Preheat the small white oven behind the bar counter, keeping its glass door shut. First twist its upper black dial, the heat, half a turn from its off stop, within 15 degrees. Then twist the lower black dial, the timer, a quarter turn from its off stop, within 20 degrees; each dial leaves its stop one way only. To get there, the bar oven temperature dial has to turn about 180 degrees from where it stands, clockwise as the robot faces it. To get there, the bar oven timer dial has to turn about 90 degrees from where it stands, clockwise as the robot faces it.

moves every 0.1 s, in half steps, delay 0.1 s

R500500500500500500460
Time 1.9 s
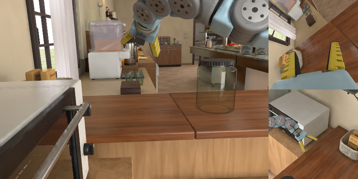C514 R505514454488554583592538488092e557498369

R497498488499498506460
R495498469499496514460
R495500445498492522465
R493498427497490530500
R490502413497488536500
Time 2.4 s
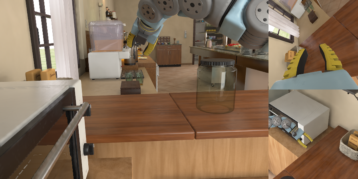C514 R504514447480554582588547491041e561500364

R486500408497484538500
R488506409495482536500e557518421
R486506414497482536500e559516425
R483512416497480534500e560520435
R483516420499476532500e561524447
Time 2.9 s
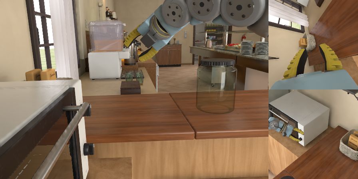C514 R500515421448544573566575500040e575505343

R484518428503474528500e560528457
R484522434508474527500e557534471
R481524440512472523500
R479530444516470520500
R480534452523470516500
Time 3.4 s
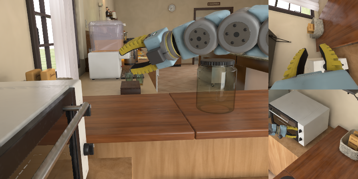C514 R496519404426528561546587516040e590513333

R480536458529468511500
R479542464540466506500
R478544472550466502500
R478544476558466497500
R480540482565466494500
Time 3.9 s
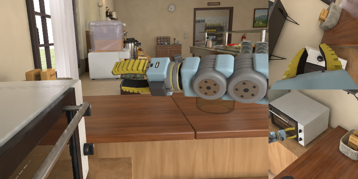C514 R489530392408503540528575559040e601529344

R480534482571466488500
R482524482575466487500
R484516482569466488500
R487508485559470489500
R491502487545476490500
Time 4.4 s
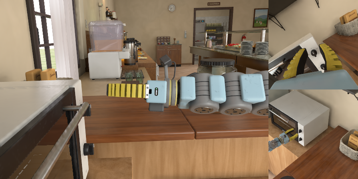C514 R484537387401496510509521597040e604535364

R495500490531482493500
R496500496518490496500
R498500498508496499500
hold
hold
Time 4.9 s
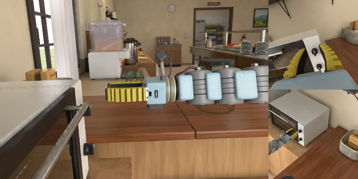C514 R483537385400500498498500600040e604533376

hold
R500506500e500506504
R500520500e500520504
R500536500e500536502
R500542500e500542500
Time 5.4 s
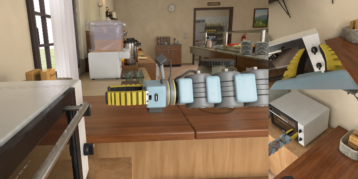C514 R483539385400500498498500600040e604535376

R500538500e500540502
R500526500e500526502
Re500510500
hold
R500500502
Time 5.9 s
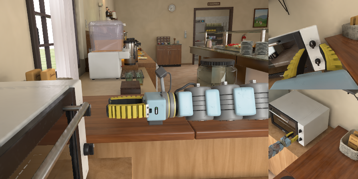C514 R483547385400500498498500600040e604543377

hold
hold
R484502497500500500485
R468504495
R456502494
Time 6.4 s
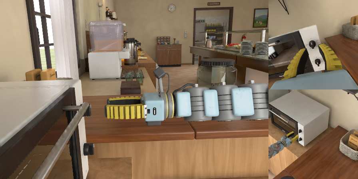C514 R482547385400500498498500600036e603543376

R456504496
R462502497
R470502497
R480502500
R488500501
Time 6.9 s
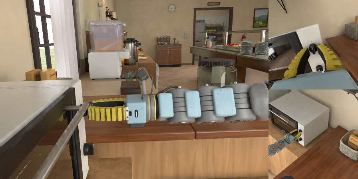C514 R471547384400499498498500600027e591541373

R496502500
hold
R500500498500500500473
hold
hold
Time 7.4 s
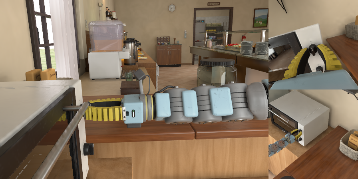C514 R470548384400500498498500600023e590541373

hold
hold
hold
R498502502496500500500
R498502502478500500500
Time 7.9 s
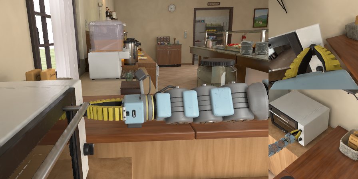C514 R470548384400500498498500600006e590541373

R498502502452500498500
R498502502422500497500
R498502502400500497500
R498502502390500496500
R498500502388500496500
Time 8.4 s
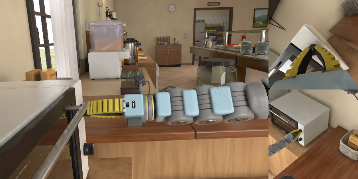C514 R470548384400500498498552586006e590540374

R498500500390500498500
R496500500390498498500
R496500500390498498500
R498500500388500498500
R498498500388500498500
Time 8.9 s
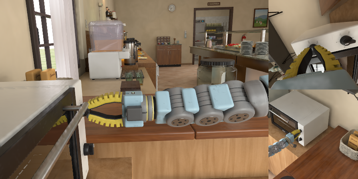C514 R470548384400500498500599488006e590539377

R496498500390500498500
R496498500390498498500
R498498500392498498500
R498498500402500497500
R496496502416500498500
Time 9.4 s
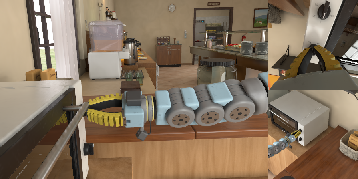C514 R470548384400500498502541409006e590537380

R496496502438500498500
R498496502460500498500
R498496502480500500500
hold
hold
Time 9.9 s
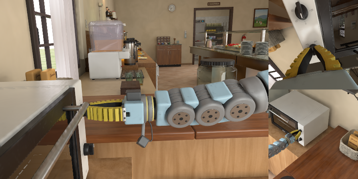C514 R470548384400500498502499400006e590536381

R498496502502500500534
R502498502
R512504501
R520516500
R520538500
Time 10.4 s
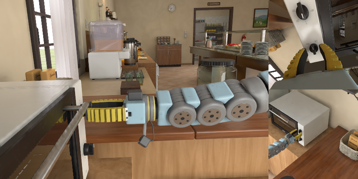C514 R471549384400500498502499400041e591536381

R518560500
R514580501
R508590503
R502576498
R498556496
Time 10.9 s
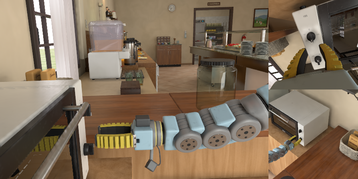C514 R475565385400499498502499400041e591541377

R500538500
R498520500
hold
R502504500
hold
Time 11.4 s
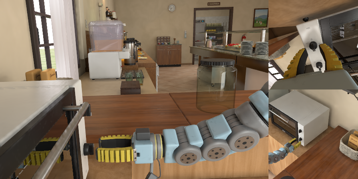C514 R475574384400499498502500400041e585542373

hold
hold
hold
R490500501500500500485e490502501
R480500500e474492494
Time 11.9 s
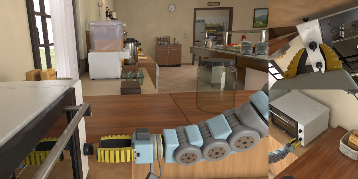C514 R475574384400500498502500400041e585542373

R474496502502500500500
R478500496
R486500501
R492498499
R494498499
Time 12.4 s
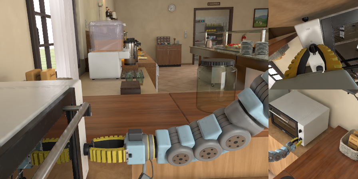C514 R470574384400500498502500400027e577538371

hold
R500502500500500498473
hold
hold
R500498500
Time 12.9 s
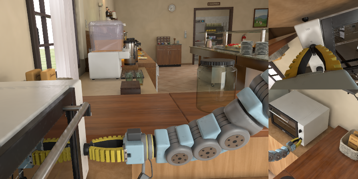C514 R470575384400501498502500400008e577538371

hold
hold
R496498500486500501500
R496498500464500501500
R496498500438500500500
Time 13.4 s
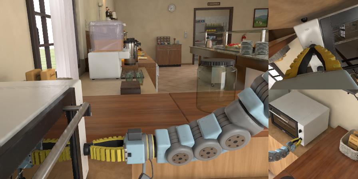C514 R470575384400501498502493400006e577539371

R496498502410500500500
R496498502394500498500
R496498502390500498500
R496498502390500498500
R496498502392502498500
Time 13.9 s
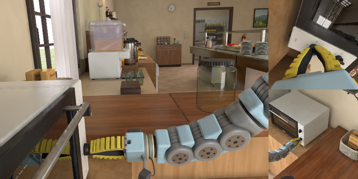C514 R470575384400500498501419442006e578539372

R496498502408500498500
R496498502434500500500
R496498502458500500500
hold
hold
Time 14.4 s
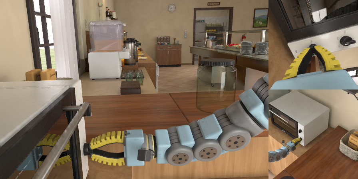C514 R470574384400500498500400501006e579540372

hold
R498498502498500500540
R502498502498500500540
R510498501498500500540
R522500498500500500540
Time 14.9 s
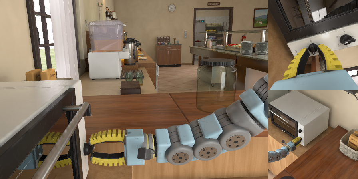C514 R470574384400500498500400502040e579540373

R544502500500500500540
R566502502500500500524
R580500503
R586500502500500502500
R574502501
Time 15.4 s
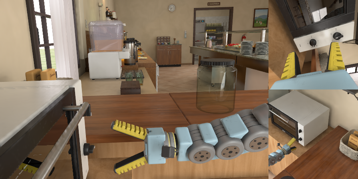C514 R486574384400501498499400502092e598547375

R552500501
R524496500
hold
hold
hold
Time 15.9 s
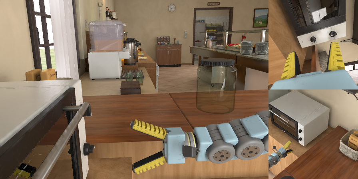C514 R496574384400501498499400502092e611549377

hold
hold
hold
hold
hold
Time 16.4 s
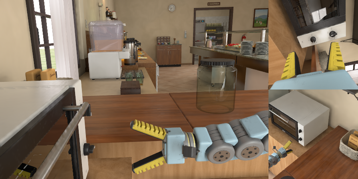C514 R496574384400500498500400502092e611549377

hold
hold
hold
hold
hold
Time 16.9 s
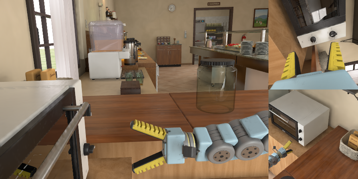C514 R496574384400500498500400502092e611549377

hold
hold
hold
hold
hold
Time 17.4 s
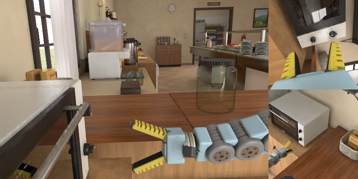C514 R496574384400500498500400502092e611549377

done
